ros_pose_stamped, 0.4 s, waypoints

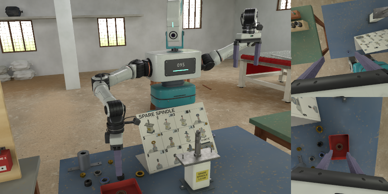R 538 -485 143, 1 0 -100, 97 -22 1, 58. L 341 300 478, 0 0 -100, 0 -100 0, 128. Base. Camera 1352 -633 689, -91 31 -29, 33 94 -4
right_pose: {position: {x: 0.5377, y: -0.4853, z: 0.1430}, orientation: {x: 0.782, y: 0.623, z: 0.002, w: 0.004}}
right_gripper: {position: 0.0577}
left_pose: {position: {x: 0.3412, y: 0.3001, z: 0.4785}, orientation: {x: -1.000, y: 0.000, z: 0.000, w: 0.000}}
left_gripper: {position: 0.1280}
base: {forward: 0.0000, left: 0.0000, turn_left: 0.000}

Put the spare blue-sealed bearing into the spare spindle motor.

right_pose: {position: {x: 0.5377, y: -0.4850, z: 0.2079}, orientation: {x: 0.782, y: 0.623, z: 0.001, w: 0.001}}
left_pose: {position: {x: 0.3414, y: 0.3001, z: 0.4779}, orientation: {x: -1.000, y: 0.000, z: 0.000, w: 0.000}}
base: {forward: -0.0001, left: 0.0001, turn_left: 0.000}
